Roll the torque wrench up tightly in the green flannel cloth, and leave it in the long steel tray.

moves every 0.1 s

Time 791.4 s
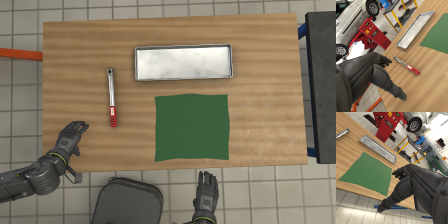C586 R522701203500600500524500597081t513490603i518589604m503590605r489590602l476588586e544642111 L425707242500600500477500403081t513510603i518411604m503410605r489410602l476412586e347657195

R499499499 L499499499
R499497499 L499497499
R499490499e500491502 L499490499e501491501
R499480499e500481501 L500480499e501482501
R499471499e499473501 L500471499e501474500
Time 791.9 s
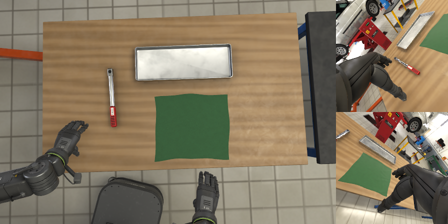C586 R522698204500600500524500597081t513490603i518589604m503590605r489590602l476588586e544639111 L425704242500600500477500403081t513510603i518411604m503410605r489410602l476412586e347654194

R499468498e499472501 L499468498e501472500
R500468498e499472501 L499468499e501472500
R500471499e500472501 L499471499e501473501
R500478499e500473503 L499478499e501475502
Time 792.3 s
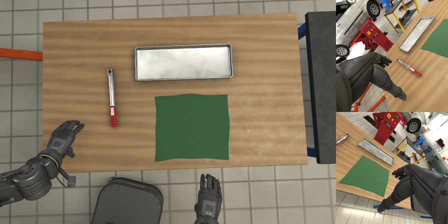C586 R522688203500600500524500597081t513490603i518589604m503590605r489590602l476588586e544630111 L425694242500600500477500403081t513510603i518411604m503410605r489410602l476412586e347645194

Le501484502
R499495499 L499495499
hold
hold
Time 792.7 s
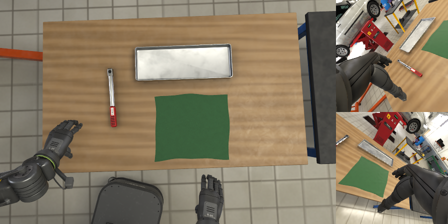C586 R522685203500600500524501597081t513490603i518589604m503590605r489590602l476588586e544625111 L425691242500600500477500403081t513510603i518411604m503410605r489410602l476412586e347641195

hold
B501499500
B504493497
B510483492
B518471487
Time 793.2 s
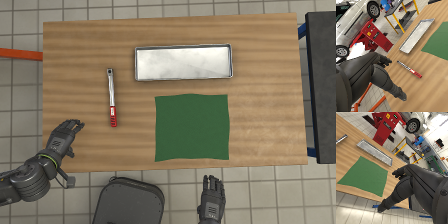C586 R524684203500600500525500597081t513490603i518589604m503590605r489590602l476588586e547625111 L428690243501600500476500403081t513510603i518411604m503410605r489410602l476412586e352641197

B524460482
B529452479
B531447476
B532446476
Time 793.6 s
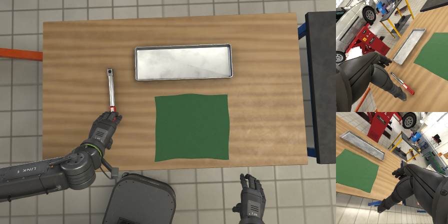C586 R549685204500600500529501596081t513490603i518589604m503590605r489590602l476588586e569626111 L455691249500600500471500404081t513510603i518411604m503410605r489410602l476412586e379641207

B532447476
B530450478
B525457481
B520466485
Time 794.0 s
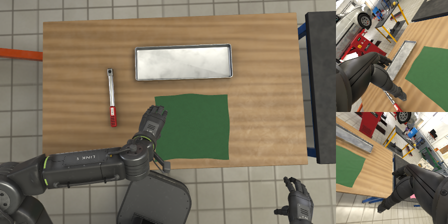C586 R584685202499600500536501593081t513490603i518589604m503590605r489590602l476588586e592626108 L493691254500600500464500407081t513510603i518411604m503410605r489410602l476412586e408641217

B514477489
B507489495
hold
hold
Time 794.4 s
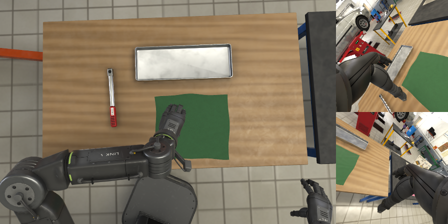C586 R592685201499600500538500592081t513490603i518589604m503590605r489590602l476588586e599625107 L502691254500600500462500407081t513510603i518411604m503410605r489410602l476412586e417641219

hold
hold
hold
hold
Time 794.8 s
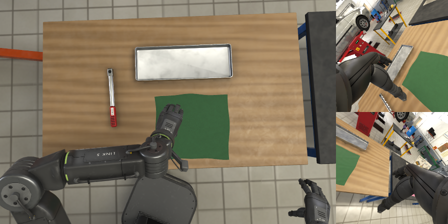C586 R592685202500600500538500592081t513490603i518589604m503590605r489590602l476588586e599625107 L502691254500600500462500407081t513510603i518411604m503410605r489410602l476412586e418641219

hold
hold
hold
hold
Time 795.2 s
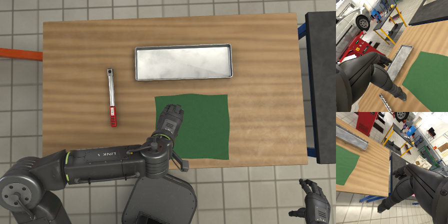C586 R591685201500600500538500592081t513490603i518589604m503590605r489590602l476588586e599626107 L502691254500600500462500407081t513510603i518411604m503410605r489410602l476412586e418641219

hold
hold
hold
Li501500500r500513501l500504502
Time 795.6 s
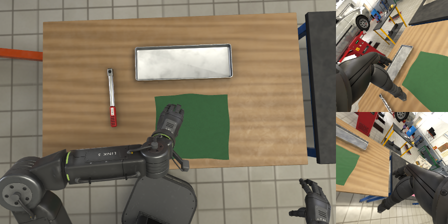C586 R592685202500600500538500592081t513490603i518589604m503590605r489590602l476588586e599625107 L502691254500600500462500407081t513510603i518411604m503410605r489410602l476412586e418641219

Li502500500m501500500r500537494l502524506
Lm502500500r502552471l505549493
Lr502540456l506549469
Ll504528462
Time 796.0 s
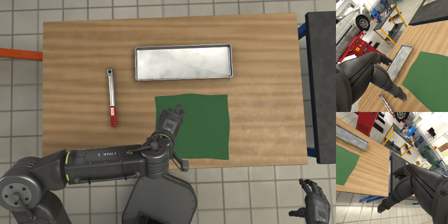C586 R591685201500600500538500592081t513490603i518589604m503590605r489590602l476588586e599625107 L502691254500600500462500407081t513510603i520411604m505410605r490458585l479452587e418641219

Lr501503484l501506472
Ll500500491
Lr500500496l500500496
hold
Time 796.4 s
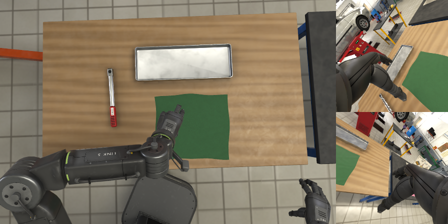C586 R591685201500600500538500592081t513490603i518589604m503590605r489590602l476588586e599625107 L502691254500600500462500407081t513511603i520411604m505410605r492466559l482468552e418641219

Ri501500500r500487501l500496502 Lr500500498
Ri502500500m501500500r500463494l502476506 Lr500500499
Rm502500500r502448471l505451493
Rr502460456l506451469
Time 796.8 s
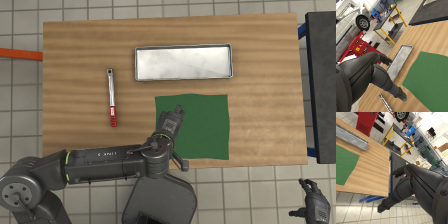C586 R591685201500600500538500592081t513490603i519589604m504590605r489551594l478560591e599625107 L502691254500600500462500407081t513511603i520411604m505410605r492466556l482468551e418641219

Rr502484464l504472462
Rr501497484l501494472
Rl500500491
Rr500499496l501500496 Lt500498500i500504501m500502500
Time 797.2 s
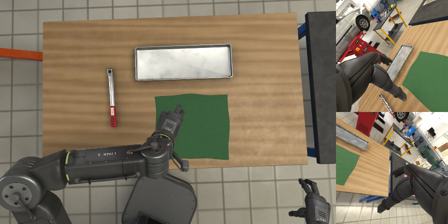C586 R591685201500600500538500592081t513489603i520589604m505590605r492534559l482532552e599625107 L502691254500600500462500407081t513511603i520411604m505410605r492466556l482468551e418641219

Rl500500498 L495503501500502500500t500493501i500508501m500507500
Rr500500498 L489508504500505500500t500491501m500512500
Rr500500499 L478517508500510500500t500492501i500505500m500510500
L467526513500514500500t500494500i500505500m500505500
